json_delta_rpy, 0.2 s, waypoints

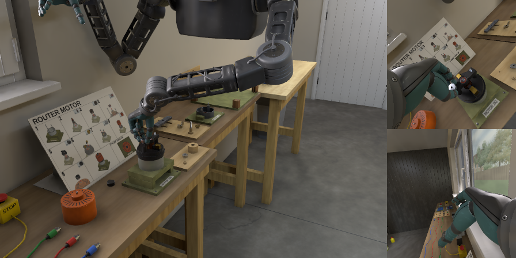R 475 -318 1425, 56 55 -62, 83 -40 39, 96, tips 15 -12 123, 21 106 124, 4 106 125, -13 107 122. L 417 -86 1022, 0 0 -100, 29 96 0, 13, tips 16 -32 124, 24 -60 125, 6 -61 125, -10 -43 56. Base. Camera 1327 596 1548, -81 -43 -40, -47 88 -1

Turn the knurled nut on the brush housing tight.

{"right": {"position": {"x": -0.1, "y": 0.0, "z": 0.0}, "thumb": {"thumb_x": -0.1, "thumb_y": 0.0, "thumb_z": 0.0}}, "left": {"position": {"x": -1.1, "y": -0.2, "z": 0.0}, "rotation": {"roll": 0.0, "pitch": 0.1, "yaw": -0.1}, "grip": 0.00, "thumb": {"thumb_x": -2.5, "thumb_y": -15.0, "thumb_z": -4.5}, "index": {"index_x": -1.5, "index_y": 6.3, "index_z": -1.9}, "middle": {"middle_x": 0.0, "middle_y": 5.5, "middle_z": -2.0}, "ring": {"ring_x": 0.0, "ring_y": 0.2, "ring_z": 0.3}}}
